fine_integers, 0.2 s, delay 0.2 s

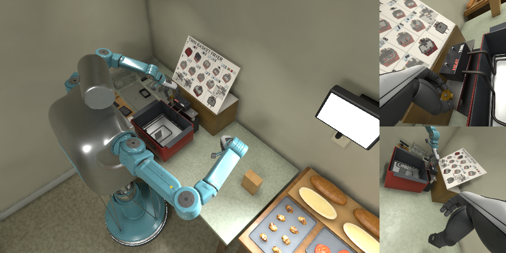R 401 -420 1133, 0 1 -100, 64 76 0, 58, tips 15 10 124, 21 84 125, 4 83 125. L 536 150 990, 0 0 -100, -83 55 0, 26, tips 16 -26 124, 22 -66 125, 4 -68 125. Base. Camera -139 -799 2139, 41 47 -78, 75 -66 -1
40123,-41978,113264,-10762,-29490,-74,5840,1480,996,12438,2093,8367,12504,372,8306,12519,53574,15015,99018,14815,-27674,-34,2617,1582,-2553,12399,2218,-6580,12459,371,-6760,12521,0,0,0

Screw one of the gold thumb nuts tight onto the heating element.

40123,-41981,113262,-10761,-29490,-75,5856,1465,979,12408,2096,8349,12504,369,8288,12516,53597,14861,99054,24206,-19938,-10,2543,1591,-2648,12470,2216,-6591,12503,369,-6768,12518,-17,-13,0
